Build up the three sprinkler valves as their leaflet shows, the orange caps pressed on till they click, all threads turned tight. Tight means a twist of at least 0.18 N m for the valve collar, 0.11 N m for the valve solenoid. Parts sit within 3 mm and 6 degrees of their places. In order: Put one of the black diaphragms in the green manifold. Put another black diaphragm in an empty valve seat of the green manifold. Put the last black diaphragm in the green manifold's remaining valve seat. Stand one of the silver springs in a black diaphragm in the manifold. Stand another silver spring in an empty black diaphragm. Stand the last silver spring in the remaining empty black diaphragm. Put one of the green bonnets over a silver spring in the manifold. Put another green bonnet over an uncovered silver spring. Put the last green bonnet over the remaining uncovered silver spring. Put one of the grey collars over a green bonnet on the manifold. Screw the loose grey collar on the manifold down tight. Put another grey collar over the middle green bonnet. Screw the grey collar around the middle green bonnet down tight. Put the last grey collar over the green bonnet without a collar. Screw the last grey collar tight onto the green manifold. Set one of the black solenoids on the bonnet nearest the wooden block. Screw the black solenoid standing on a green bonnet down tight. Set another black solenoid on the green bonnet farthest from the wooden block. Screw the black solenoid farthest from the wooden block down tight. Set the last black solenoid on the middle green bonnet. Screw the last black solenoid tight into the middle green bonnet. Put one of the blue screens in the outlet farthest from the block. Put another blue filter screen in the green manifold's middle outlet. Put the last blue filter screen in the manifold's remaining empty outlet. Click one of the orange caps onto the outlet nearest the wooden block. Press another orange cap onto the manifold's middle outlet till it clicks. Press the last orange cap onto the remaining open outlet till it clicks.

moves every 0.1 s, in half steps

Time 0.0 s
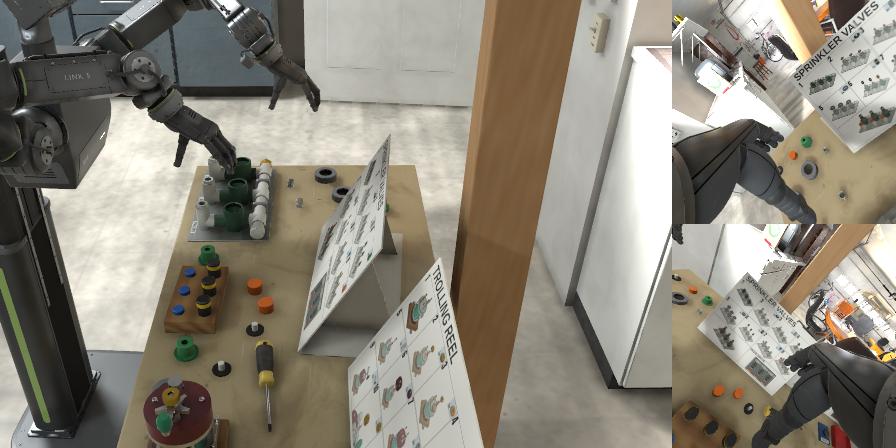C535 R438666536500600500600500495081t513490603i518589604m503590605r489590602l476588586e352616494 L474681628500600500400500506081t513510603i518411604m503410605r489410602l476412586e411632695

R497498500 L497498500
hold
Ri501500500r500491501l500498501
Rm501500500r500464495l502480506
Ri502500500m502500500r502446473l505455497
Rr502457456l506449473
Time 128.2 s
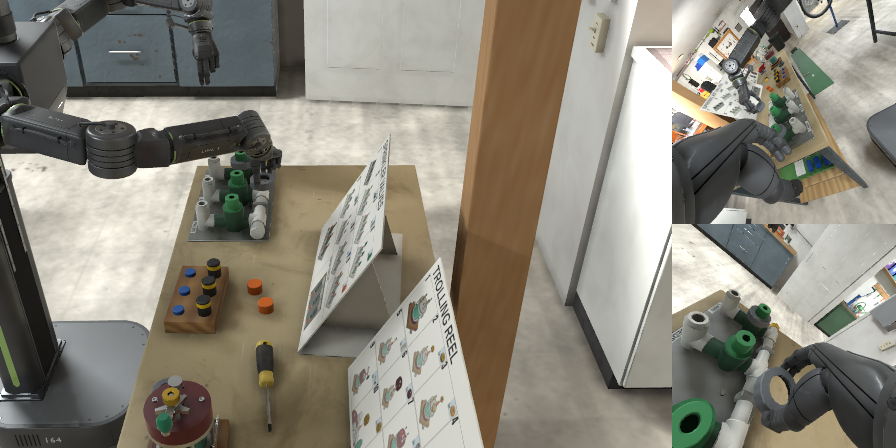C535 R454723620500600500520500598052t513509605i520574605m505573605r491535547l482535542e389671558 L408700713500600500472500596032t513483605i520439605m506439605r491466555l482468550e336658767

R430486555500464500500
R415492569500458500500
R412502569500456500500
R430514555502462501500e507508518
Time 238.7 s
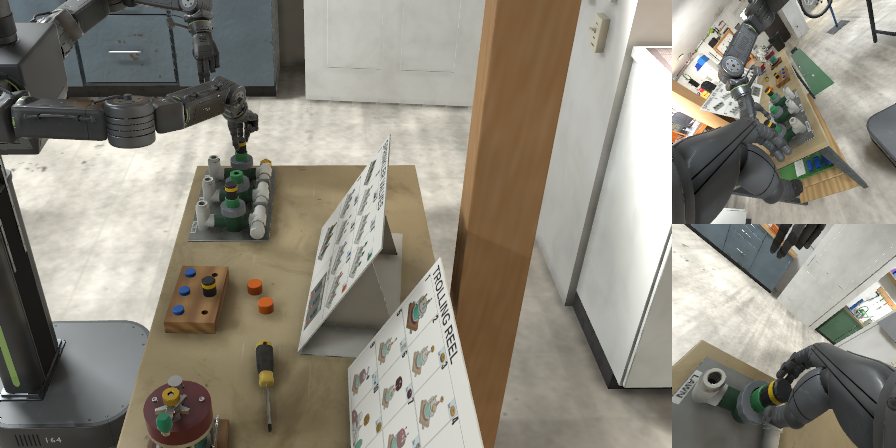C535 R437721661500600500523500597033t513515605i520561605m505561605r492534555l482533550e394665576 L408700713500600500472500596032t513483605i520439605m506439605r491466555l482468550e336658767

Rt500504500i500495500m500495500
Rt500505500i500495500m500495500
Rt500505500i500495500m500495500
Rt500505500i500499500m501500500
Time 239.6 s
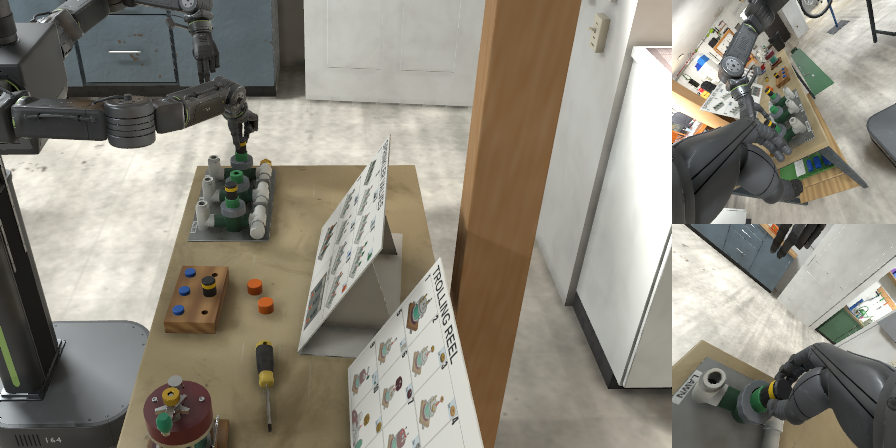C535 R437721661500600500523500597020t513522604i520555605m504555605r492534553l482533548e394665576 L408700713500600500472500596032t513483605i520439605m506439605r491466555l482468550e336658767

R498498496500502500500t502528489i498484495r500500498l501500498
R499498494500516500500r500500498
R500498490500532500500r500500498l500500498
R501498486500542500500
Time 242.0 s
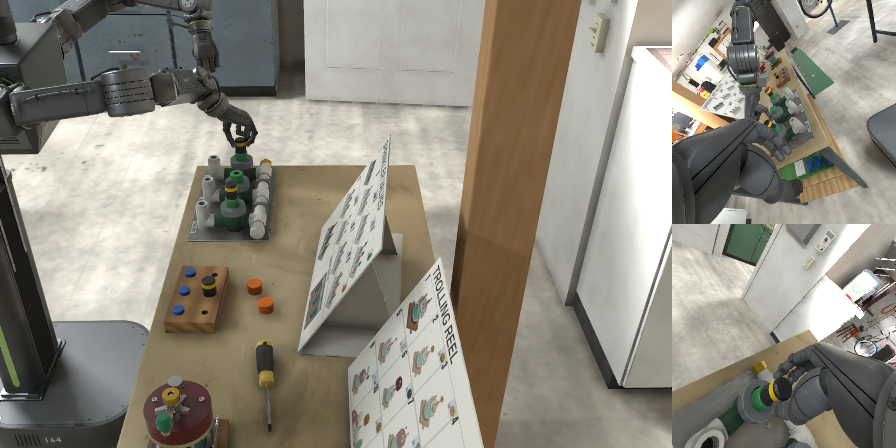C535 R437721661500600501594500535022t508523604i522558606m503559606r491536547l482535543e393653583 L408700713501600500472500596032t513483605i520439605m506439605r491466555l482468550e337658767

R501498498t500500499i500503500m500503500
Rt500499500i500503500m500503500
Rt502492500i499507500m500507500r500499502l500500501
Rt504488500i499508499m501507499r500498505l500498505
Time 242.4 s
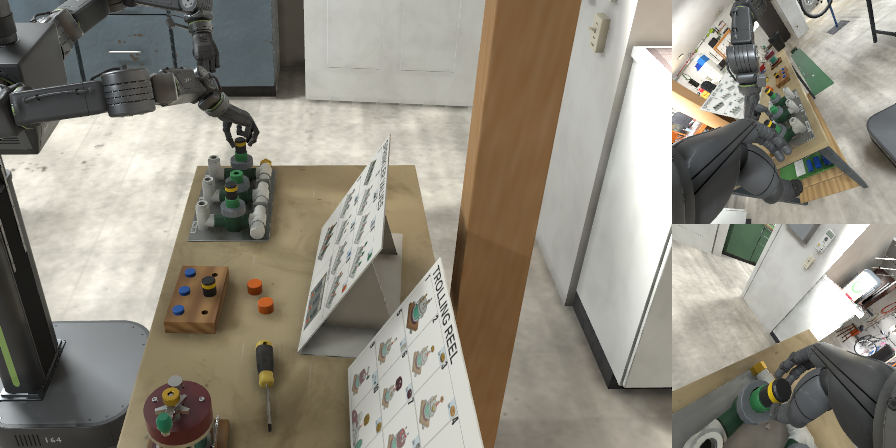C535 R437721661500600501594500535033t509518604i522563606m503564606r491535548l482535543e393653583 L408700713500600500472500596032t513483605i520439605m506439605r491466555l482468550e337658767

Rt505489500i498505499m502504499r500500504l500499504
Rt503495501r500500503l501498503
Rt501500501m501500500r500500502l501499502
Rl501499502
R498496499t500499500i500502500m500502500r500500502l500500502
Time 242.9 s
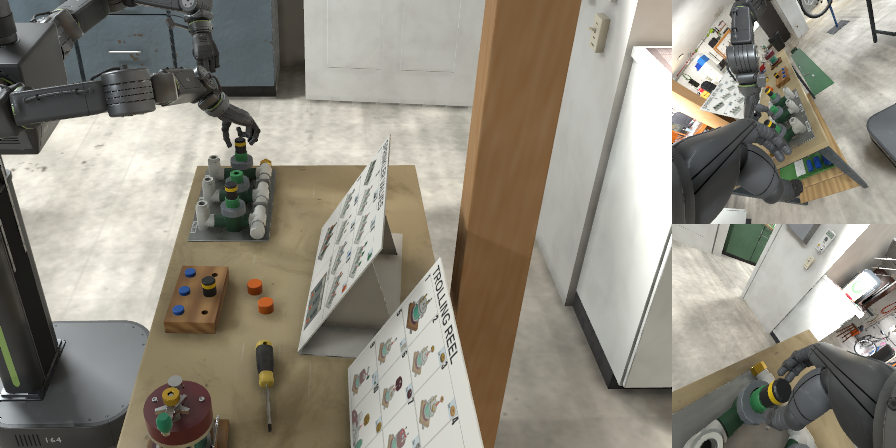C535 R437721661500600501594500535042t512512605i520567605m505567605r491534553l482532548e393653583 L408700713500600500472500596032t513483605i520439605m506439605r491466555l482468550e337658767

R498486499
R498470496500496500500r500500502l500500501e495480494
R497444480500492500500e491466476
R496424458500488500500e484456451
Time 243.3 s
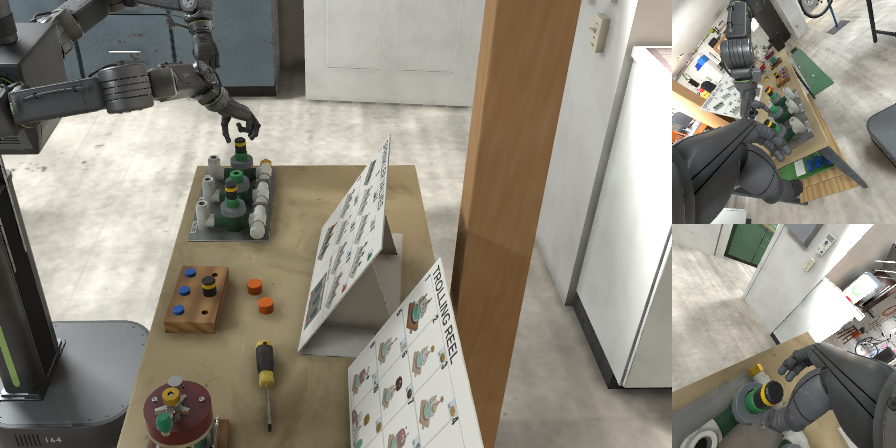C535 R437716660500600501593500537046t512510605i520568605m505569605r491534555l482532549e393650582 L408700713500600500472500596032t513483605i520439605m506439605r491466555l482468550e337658767

R494424426500486500500e478458419
R494436396500484500500e469468393
R493456374500482500500e463482378
R493472364500480500500e455494372
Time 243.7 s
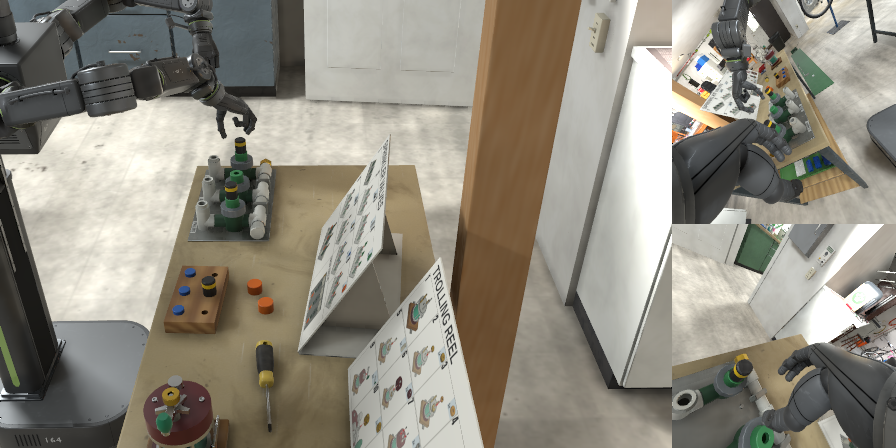C535 R437706644500600501589499546046t512510604i520568605m505569605r491534555l482532550e389644567 L408700713500600500472500596032t513483605i520439605m506439605r491466555l482468550e337658767

R492486358500480500500e448504375
R492496358499480502500e441514377
R492502358499482502500e437518387
R492508358499482502500
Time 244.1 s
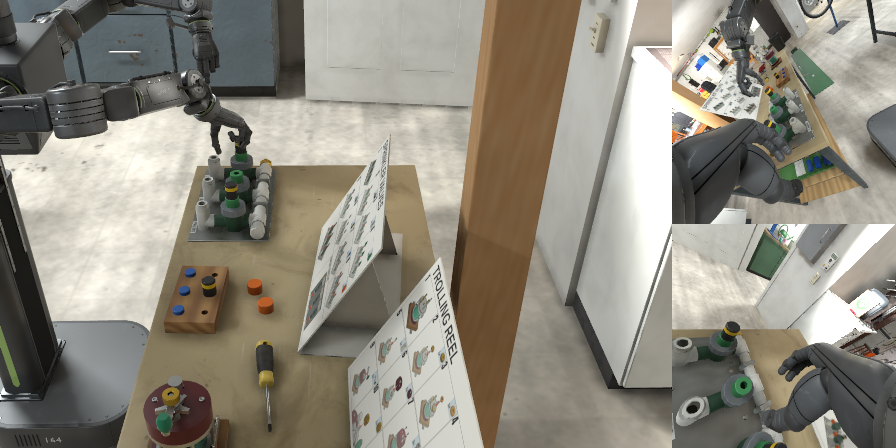C535 R436705622500600501584499555046t512510605i520568605m505569605r491534555l482532550e380645547 L408700713500600500472500596032t513483605i520439605m506439605r491466555l482468550e336658767

R491512357499482502500
R492516358500482500500
R492520358500482500500
R494522359500482500500e429536431
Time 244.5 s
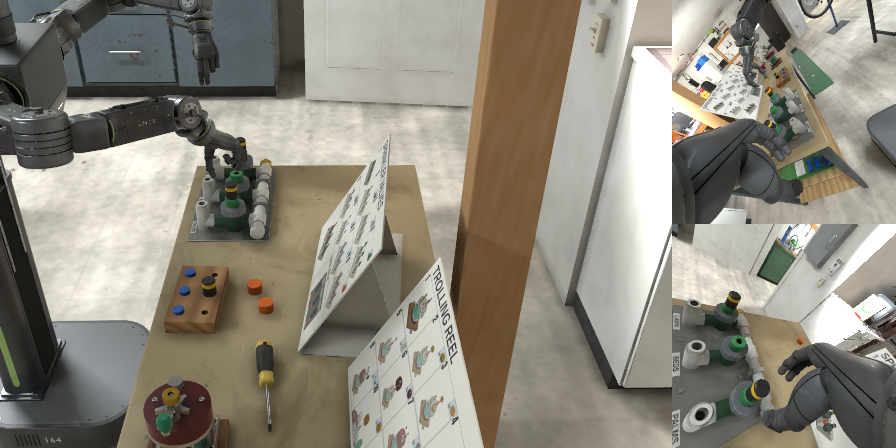C535 R435708600500600501578499563046t512510605i520568605m505569605r491534555l482532550e368651532 L408700713500600500472500596032t513483605i520439605m506439605r491466555l482468550e336658767

R493524361500480500500
R493526361500480500500
R492528362499480502500
R492530362497482500500
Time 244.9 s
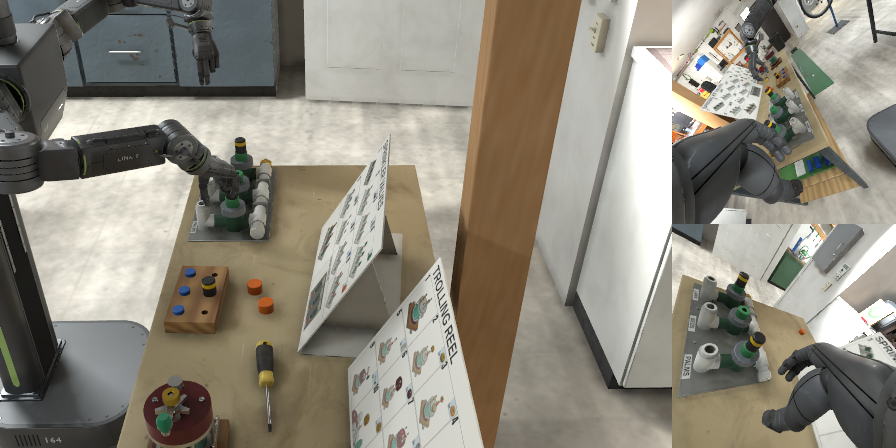C535 R434712578500600501571499571046t512510604i520568605m505569605r491534555l482532550e357658522 L408700713501600500472500596032t513483605i520439605m506439605r491466555l482468550e337659767

R493534364498482499500
R493536364498482499500e465526480
R494540366498480499500e473524485
R493542368498480499500e486518492
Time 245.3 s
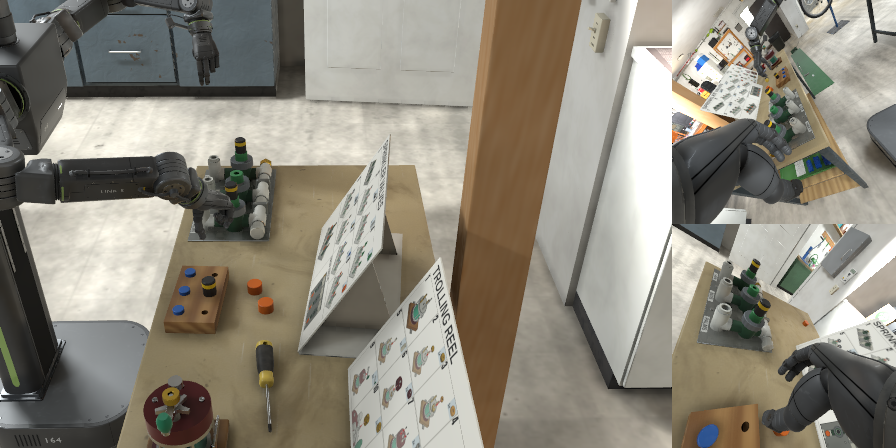C535 R434718556500600501563499578046t512510605i520568605m505569605r491534555l482532550e350663518 L408700713501600500472500596032t513483605i520439605m506439605r491466555l482468550e337658767

R493548374498482499500
R494552386498484499500
R495548415498486499500
R496538445
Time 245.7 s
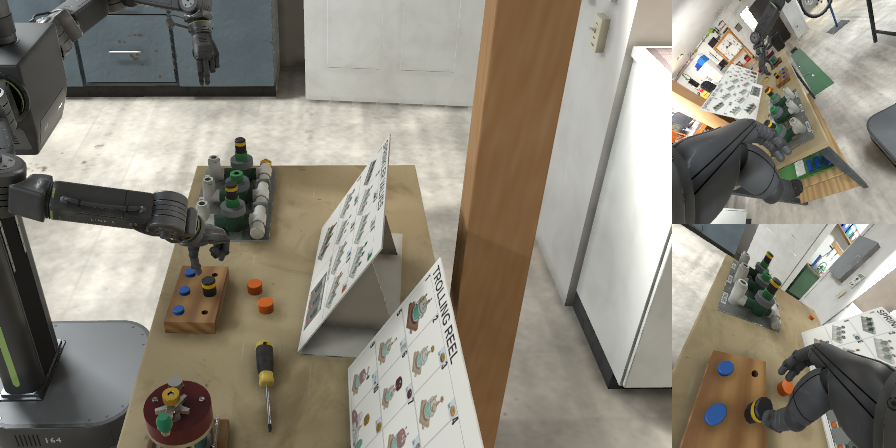C535 R433726539500600501556499583046t512510605i520568605m505569605r491534555l482532550e350666518 L408700713500600500472500596032t513483605i520439605m506439605r491466555l482468550e337658767

R497524473
hold
hold
R498500499
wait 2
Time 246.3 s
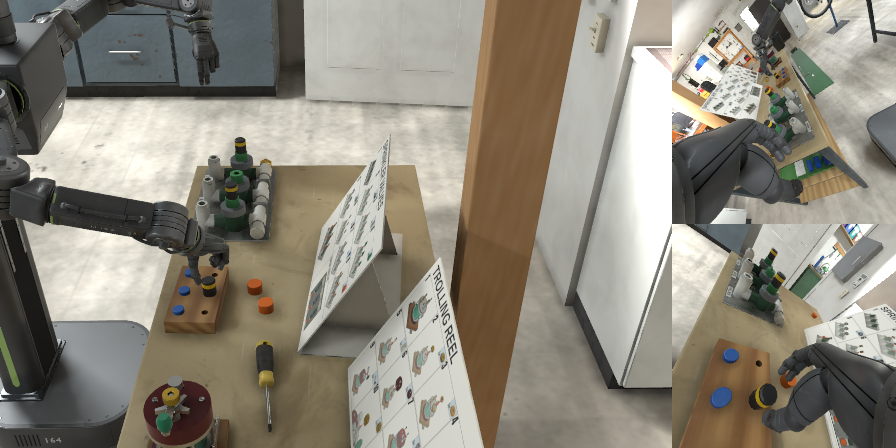C535 R433729537500600500555500584046t512510605i520568605m505569605r491534555l482532550e351667518 L408700713500600500472500596032t513483605i520439605m506439605r491466555l482468550e337658767

R494510501t500503500i500497500m500497500
R493520502t500505500i500495500m500495500
R493534502t500505500i500495500
R496540502t500505500i500495500m500495500
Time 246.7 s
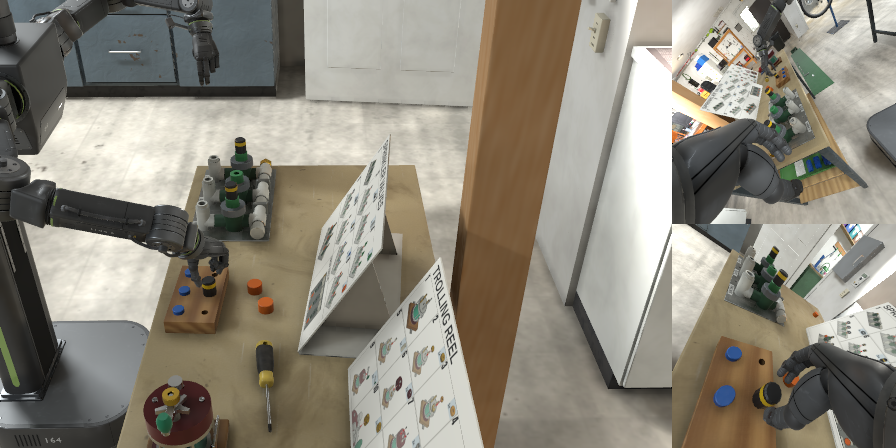C535 R433732537500600500555500584038t512514605i520564605m505564605r491534555l482532550e351668518 L408700713500600500472500596032t513483605i520439605m506439605r491466555l482468550e337658767

R497530500t500504500i500496500m500495500
Rt500504500i500496500m500495500
Rt500504500i500496500m500495500
Rt500504500i500496500m500495500
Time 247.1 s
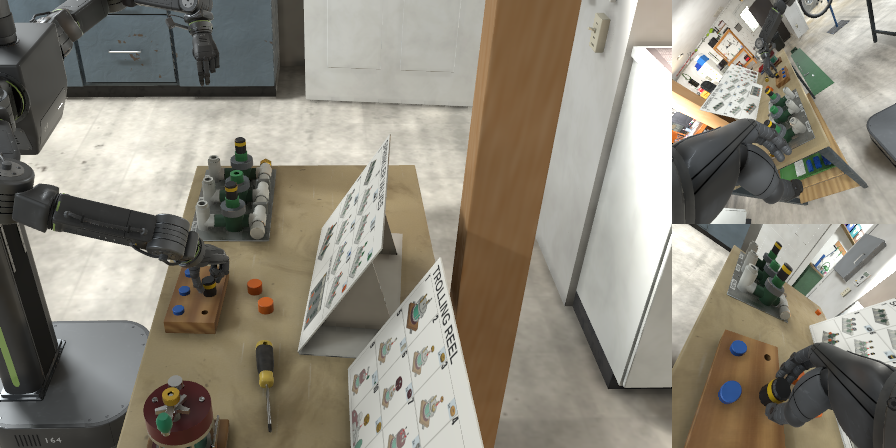C535 R433735537500600500555500584028t512518605i520559605m505559605r491534555l482532550e351670519 L408700713500600500472500596032t513483605i520439605m506439605r491466555l482468550e337658767

R497500500t500504500i500496500m500495500
Rt500505500i500496500m501500500
Rt500503499i499499500m500499499
Rt501509498i499496499m500495498r500500499l501501499
